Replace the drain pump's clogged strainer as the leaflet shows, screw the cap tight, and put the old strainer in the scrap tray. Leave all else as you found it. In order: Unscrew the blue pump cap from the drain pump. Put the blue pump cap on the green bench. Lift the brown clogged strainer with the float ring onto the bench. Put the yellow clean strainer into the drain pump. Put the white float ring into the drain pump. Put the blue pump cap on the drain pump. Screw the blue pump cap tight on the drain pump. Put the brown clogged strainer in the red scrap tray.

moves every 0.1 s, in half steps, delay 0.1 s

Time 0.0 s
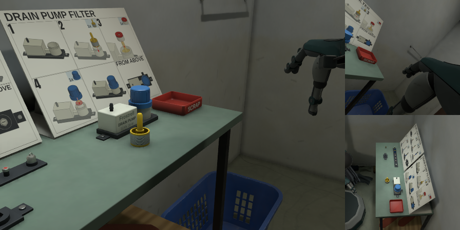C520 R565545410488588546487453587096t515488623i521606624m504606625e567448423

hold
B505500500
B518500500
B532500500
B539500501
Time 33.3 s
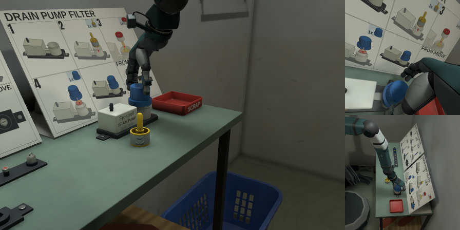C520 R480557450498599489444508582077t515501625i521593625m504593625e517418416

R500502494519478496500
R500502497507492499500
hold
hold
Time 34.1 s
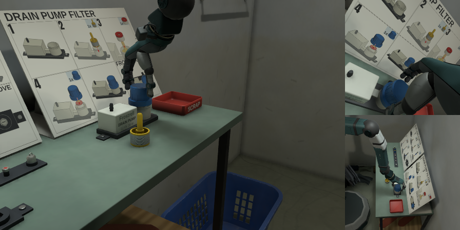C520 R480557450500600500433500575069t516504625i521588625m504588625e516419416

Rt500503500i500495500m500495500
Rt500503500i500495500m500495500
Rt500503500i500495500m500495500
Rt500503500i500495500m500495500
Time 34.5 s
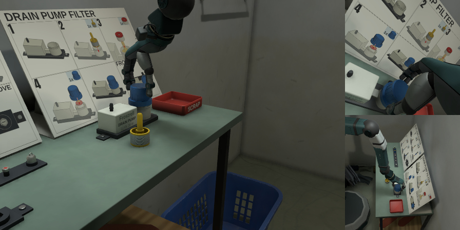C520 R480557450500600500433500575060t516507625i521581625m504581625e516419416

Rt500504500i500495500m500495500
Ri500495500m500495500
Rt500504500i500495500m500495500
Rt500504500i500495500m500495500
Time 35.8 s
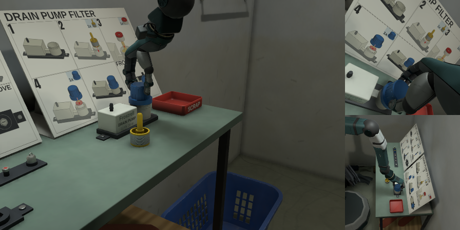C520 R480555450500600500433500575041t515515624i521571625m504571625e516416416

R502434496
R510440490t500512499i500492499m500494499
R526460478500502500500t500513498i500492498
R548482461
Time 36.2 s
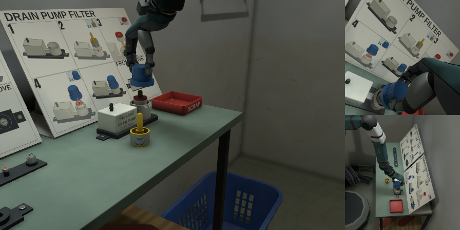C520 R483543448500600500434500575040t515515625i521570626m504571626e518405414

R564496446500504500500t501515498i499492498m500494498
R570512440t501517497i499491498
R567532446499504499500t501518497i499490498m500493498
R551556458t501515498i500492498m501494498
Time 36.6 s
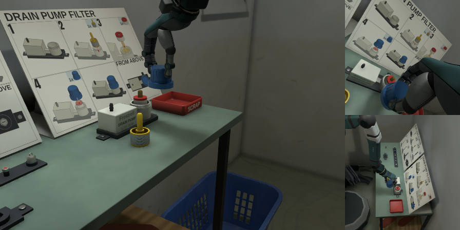C520 R496545436500600500435500576040t515516624i521570625m504571625e520405415

R531580474500502500500t501512499i500493499m501495499
R515590489
R506588497t500513498
R501570499t500515498i500491498m500494498
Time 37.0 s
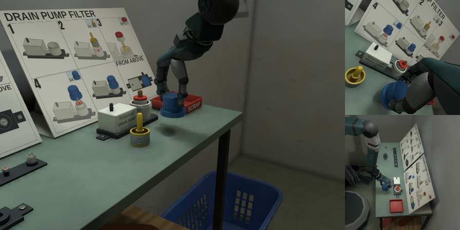C520 R501562433500600500436500577040t516515625i521570626m504571626e518422418

R501548499t501517497m500493498
R500526500i499490497
Rt501512498i499493498m500495498
hold
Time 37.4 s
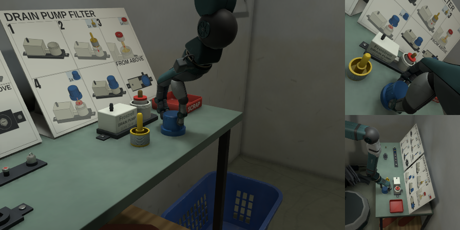C520 R501569433500600500436500577040t515515624i521570625m504571625e518429418

R500500500
hold
Rt500507499i500497499m500498499
R500498500t499500500i500499500m500500501
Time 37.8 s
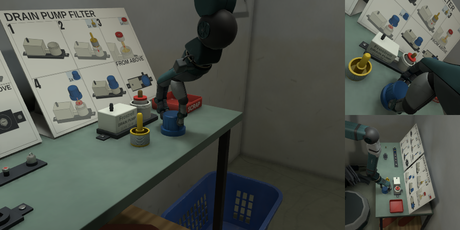C520 R501569433500600500436500577041t516515624i521570625m504571625e518429418

Rt500498500i500502500m500502500
R500496500t500496500i500504500m500504500
R500486500t500493500i500512500m500511500
R500466500t500495500i500510500m500509500
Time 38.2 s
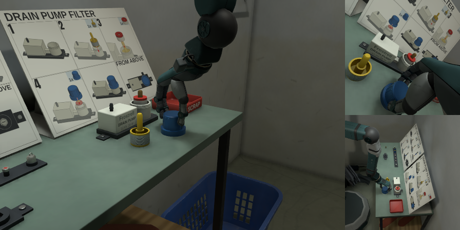C520 R501568433500600500436500577051t515510624i521576625m504576626e518428418

R499442501t500501500
R496420504
R482422516
R462444533501498501500
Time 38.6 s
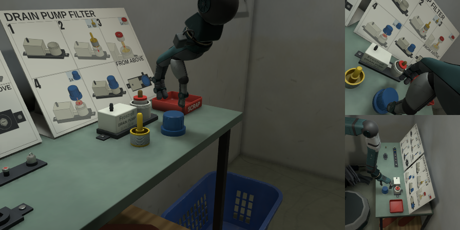C520 R499554434499600501436499577056t515511624i521582625m504582625e519413417

R443470550503498503500
R428488564503496503500
R431496561503496503500
R445500549503498503500
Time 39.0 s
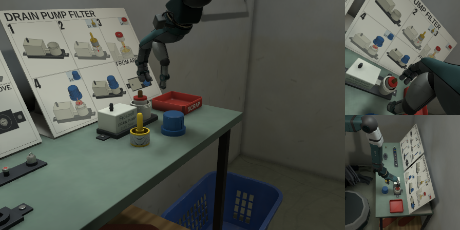C520 R486550446498600502434497575056t515511624i521582625m504582625e518411415

R465500530503498503500
R483500514
hold
hold
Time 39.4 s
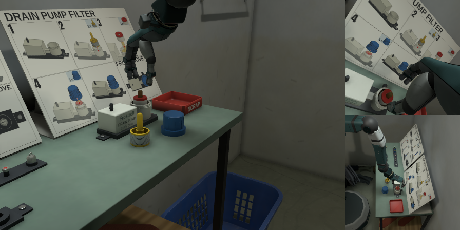C520 R481550450497600504434495575056t515511624i521582625m504582625e517413415

hold
R503518500t500513500i500488500m500488500
R504536499
R503544497t500512500i500488500m500488500
R500540500t500510500i500489500m500489500
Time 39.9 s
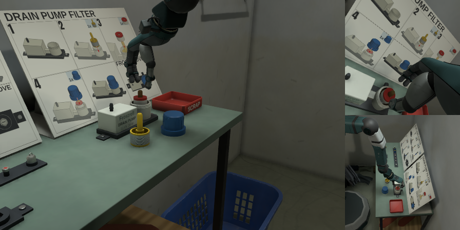C520 R482555450497600504434495575035t515522624i521571625m504571626e516418416

R501526499t500509500i500495500m500494500
Rt500503500i500495500m500495500
R500500500i500498500m500499500
Rt500504499i500495499m500497499
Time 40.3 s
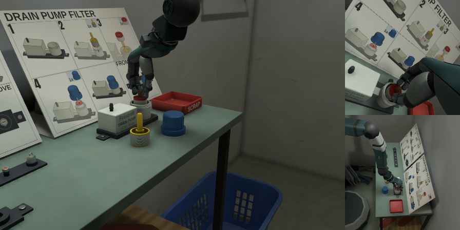C520 R482559450497600504434495575019t516530625i521563626m504563626e516421416

Rt500505500i500494500m500494500
hold
Rt500504500i500496500m500495500
Rt500505500i500496500m500494500
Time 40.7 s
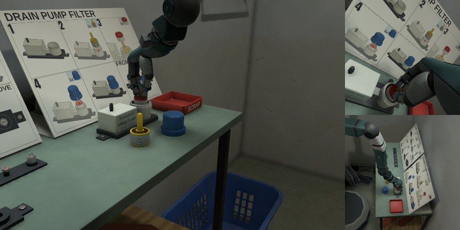C520 R482559450497600504434495575009t516534625i521558626m504558626e516421416

Rt499503500i500499500m500494500
Rt500501499i500497499m500500499
Rt500505498i499495498m500500499
Rt501508497i499493497
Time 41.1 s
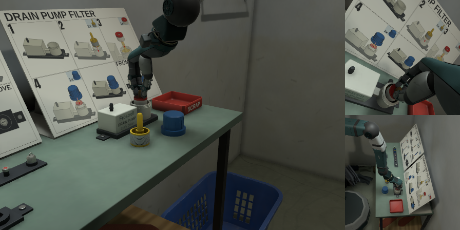C520 R482559450497600504434495575006t515535625i521557626m504553625e516421416

R500496500
R500476500t501508498m500499499
R500454500
R503438500
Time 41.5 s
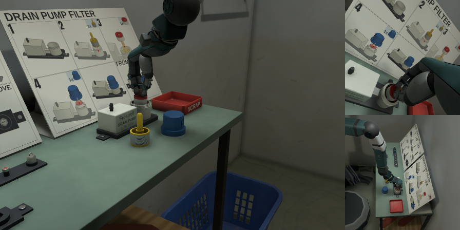C520 R482556450497600504434495575004t515536624i521557625m504553625e516417416

R508436500500502500500
R531452501500506500500
R555474500500510500500
R579492500500514500500
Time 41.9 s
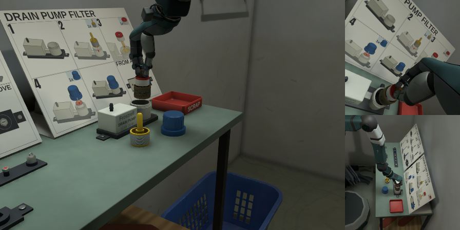C520 R486545450497600504436495577004t515536624i521557625m504553624e520407416

R593498500500516500500
R602504501499518499500
R600508502499520499500
R591522500500518500500
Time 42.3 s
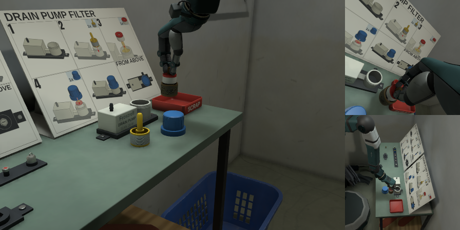C520 R505545450497600504446495584004t515536624i521557625m504553624e529406422

R576540500500516500500
R548562502500510500500
R523572504
R507562502
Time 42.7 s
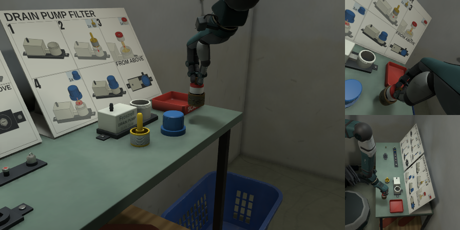C520 R517554450497600504454495589004t515536624i521557625m504553624e533417427

R503542500
R503520500500500500500
R503506500t503507498i500493498
hold
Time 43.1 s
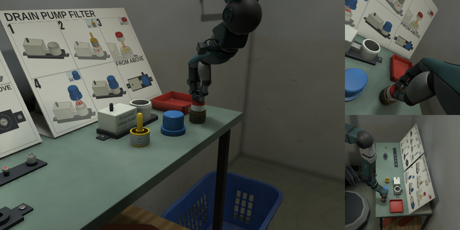C520 R518562450498600505454495589004t515536624i521557625m504553624e533423428

R500500500
Rt502505498i499495498
Rt500502499i500498499
R500498500t500499500i500501500m500501500
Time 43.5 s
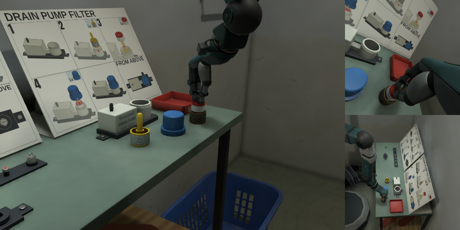C520 R518562450498600505454495589004t516536624i521557626m504553624e533423428

R500496500t500497500i500503500m500504500
R500492500t500495500i500505500m500506500
R499474499t500487500i500513500m500514501
R496456496500498500500t500490500i500511500m500513501
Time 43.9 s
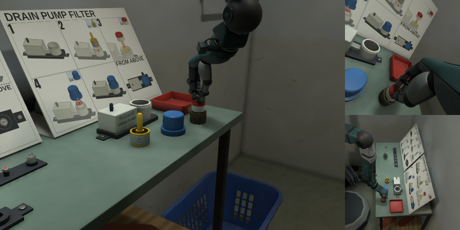C520 R518561450498600505454495589013t515532624i522561626m504558624e533421428

R482446481500494500500t500494500i499506500
R465450462500488500500
R443468441500480500500
R426486424500472500500
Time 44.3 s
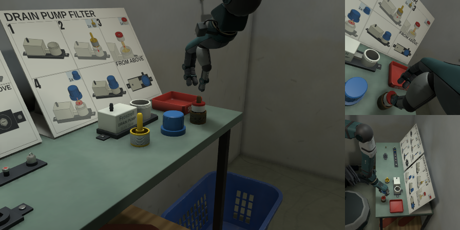C520 R513551445497600505449495586031t515523624i521570626m504569625e528411423

R419498417500470500500
R417502414500470500500
R417504414499468501500
R419506417500470500500
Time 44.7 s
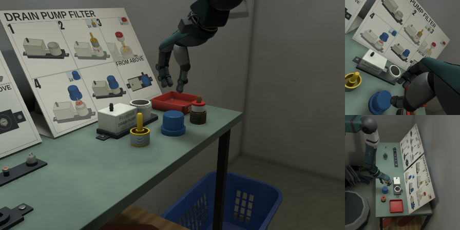C520 R497550428497600504432495573031t515523624i521570626m504569625e514411412

R436514434500476500500
R456522453499484501500
R477518475
R490508490
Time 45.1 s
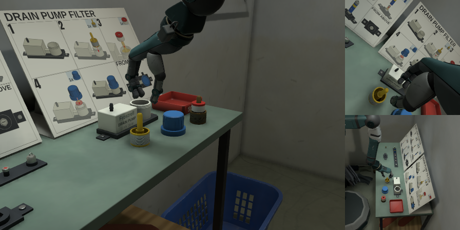C520 R486553416496600504421495562031t515523624i521570626m504569625e506415404

hold
hold
R496520498500498500500t500505500i500494500m500495500
R494542497
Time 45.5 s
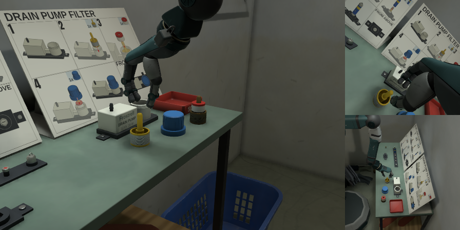C520 R485554415496600503421495561031t515524624i521569626m504569625e506416404

R496554498i500494500m500495500
R499548501t500504500m500496500
R500530500
Rt500501500i500497499m500499500
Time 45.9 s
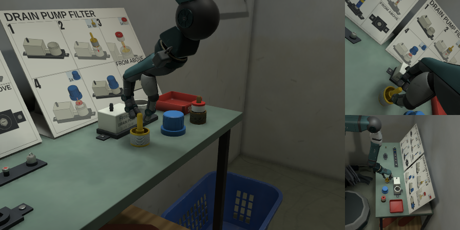C520 R484564415496600503421495561019t515529624i521563626m504563625e505426404

Rt500505499i500495499m500498500
Rt500501500i500499500m500499500
Rt500503500i500497500m500496500
Rt500502500i500496500m500495500
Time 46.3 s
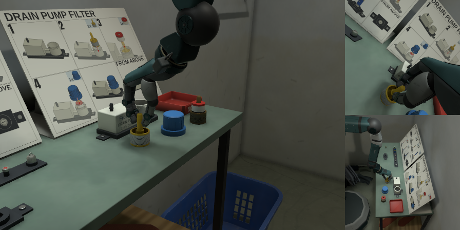C520 R484565415496600503421495561013t516532624i521560625m504561625e505426404

Rt500503500m500495500
Rt499503500i500496500m500495500
Rt499503500i500496500m500495500
Rt500498500i500495500m501500500
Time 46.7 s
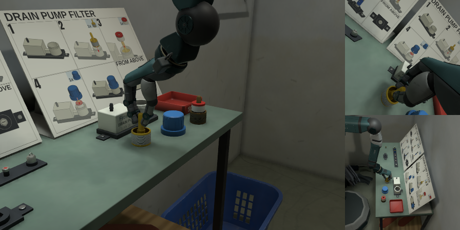C520 R484564415496600503421495561006t515534624i521555625m504555626e505426404

Rt500502499i500499499m501499499
Rt501507498i500498498m500498498
R500496500t501508498i500499499
R500478500t500506499i500499500m500498499
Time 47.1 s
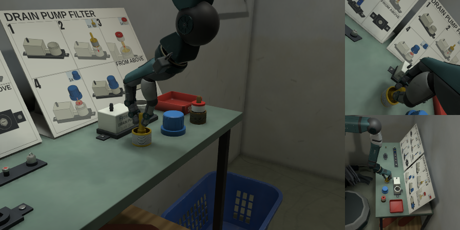C520 R484564415496600503421495561004t516535624i521553625m504555625e505425404

R501454501t500504499
R501428501
R500412506499500499500m500497499
R498418521497504497500
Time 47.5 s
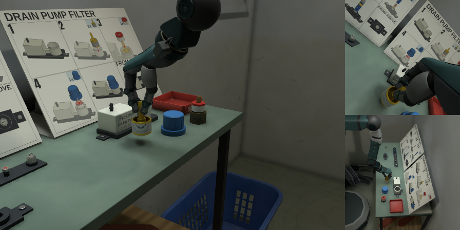C520 R484553415496600503421494561004t516536624i521554625m504556625e506412404

R493436542495508494500t500505499i500498499
R489462570492512491500i500497499
R487480594489514488500t500506499m501496499
R486494606488516487500t500504499
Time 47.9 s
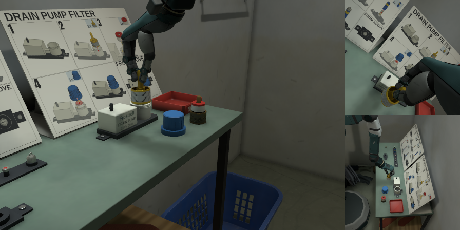C520 R483542426500600499425501566003t516536624i521553625m504555626e513401406

R488500607488516487500t500505498
R491510596489512488500t500506498m500495498
R493518583492510491500t500507498
R495532556495506494500i499497499
